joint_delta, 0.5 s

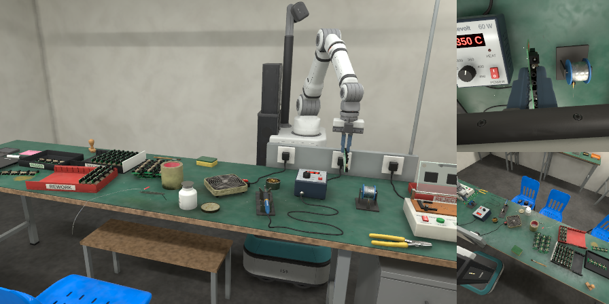R joints 73 29 99 0 52 20, 222 -521 196, 0 -1 -100, 100 -5 0, 8. Torso joints 466. Base. Camera 83 -1839 569, -24 92 -30, 97 25 0

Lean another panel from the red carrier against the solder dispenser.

R500500500500499500492 B518500500
